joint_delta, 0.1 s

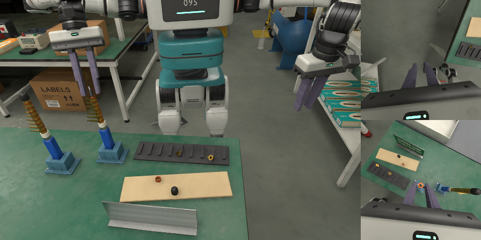R joints 124 73 -108 121 -88 79 37, 459 -305 270, 39 8 -92, 20 -98 0, 28. L joints 96 58 -93 95 -82 96 -131, 457 324 177, -10 -3 -99, 21 -98 0, 26. Torso joints 363. Base. Camera 1028 -31 590, -79 -3 -62, 1 100 -6

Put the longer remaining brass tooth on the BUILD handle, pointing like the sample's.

R535515501552516526541500 L500500500500500500499500 B500500500
